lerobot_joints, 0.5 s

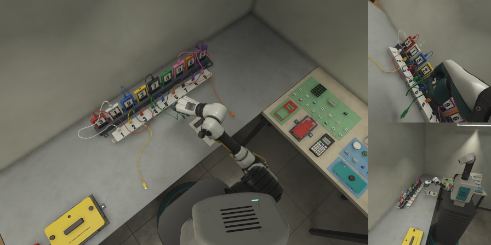R joints -1 25 132 36 -62 -16, 467 -221 192, 48 8 -88, 73 52 44, 0, tips 17 39 105, 20 47 107, 7 45 62, -10 43 56, -22 42 51. Torso joints 423. Base. Camera 100 37 1143, 29 -24 -93, -62 -78 1
{"j1.pos": -1.0, "j2.pos": 24.8, "j3.pos": 132.3, "j4.pos": 35.8, "j5.pos": -62.3, "j6.pos": -16.2, "grip.pos": 0, "thumb_x.pos": 16.8, "thumb_y.pos": 38.7, "thumb_z.pos": 105.1, "index_x.pos": 19.9, "index_y.pos": 47.0, "index_z.pos": 107.2, "middle_x.pos": 6.6, "middle_y.pos": 45.2, "middle_z.pos": 62.5, "ring_x.pos": -10.0, "ring_y.pos": 42.9, "ring_z.pos": 55.9, "little_x.pos": -21.8, "little_y.pos": 41.7, "little_z.pos": 50.7, "t1.pos": 423.1, "forward.pos": 0.0, "left.pos": 0.0, "turn_left.pos": 0.0}

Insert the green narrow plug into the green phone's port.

{"j1.pos": -5.4, "j2.pos": 19.7, "j3.pos": 130.6, "j4.pos": 27.4, "j5.pos": -56.1, "j6.pos": -17.8, "grip.pos": 0, "thumb_x.pos": 21.7, "thumb_y.pos": 61.1, "thumb_z.pos": 88.3, "index_x.pos": 25.6, "index_y.pos": 26.1, "index_z.pos": 86.4, "middle_x.pos": 6.5, "middle_y.pos": 45.0, "middle_z.pos": 63.1, "ring_x.pos": -10.2, "ring_y.pos": 43.1, "ring_z.pos": 55.8, "little_x.pos": -21.4, "little_y.pos": 41.7, "little_z.pos": 50.6, "t1.pos": 423.1, "forward.pos": 0.0, "left.pos": 0.2, "turn_left.pos": 0.0}
